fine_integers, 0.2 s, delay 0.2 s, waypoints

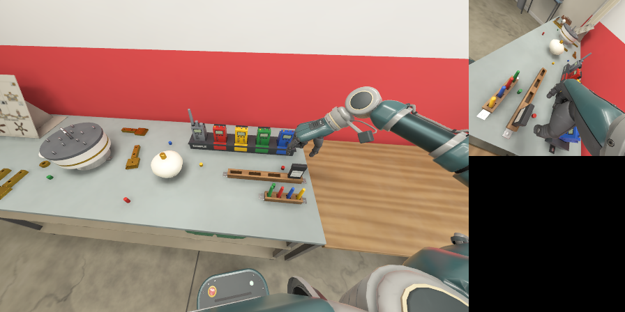R 451 -306 954, 1 -1 -100, 26 97 0, 45, tips 15 6 124, 14 87 125, 7 44 74, -10 41 65, -21 39 59. Base. Head -9 50. Camera 128 -18 1377, 63 -10 -77, -16 -99 0
45076,-30585,95424,4085,31032,-84,4451,1518,581,12443,1444,8695,12549,653,4368,7392,-1043,4120,6467,-2149,3938,5888,0,0,0,-1606,8741

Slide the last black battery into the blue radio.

43236,-31333,93664,4159,31104,-59,4481,1515,574,12444,1447,8715,12549,655,4361,7316,-1047,4128,6431,-2153,3944,5850,8,51,4,-1600,8742
